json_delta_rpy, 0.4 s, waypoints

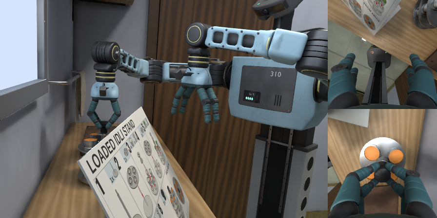R 569 -286 183, 0 0 -100, 83 -56 -1, 10, tips 19 -13 130, 19 14 130, -19 14 130, -19 -14 130. L 408 -58 246, 0 0 -100, 0 -100 0, 112, tips 19 66 131, 19 -66 131, -19 -66 131, -19 66 131. Base. Camera 1002 455 386, -67 -72 -17, -74 67 7

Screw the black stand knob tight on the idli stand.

{"right": {"position": {"x": -0.3, "y": -0.3, "z": 1.0}, "rotation": {"roll": -0.4, "pitch": 0.0, "yaw": -58.6}, "grip": 0.00, "thumb": {"thumb_x": -0.7, "thumb_y": 9.9, "thumb_z": -4.0}, "index": {"index_x": 0.0, "index_y": -17.1, "index_z": -7.2}, "middle": {"middle_x": 0.0, "middle_y": -17.3, "middle_z": -7.7}, "ring": {"ring_x": 0.0, "ring_y": 16.4, "ring_z": -7.0}}, "left": {"position": {"x": -0.2, "y": 0.1, "z": 0.0}}, "base": {"forward": 0.0, "left": 0.1, "turn_left": 0.0}}
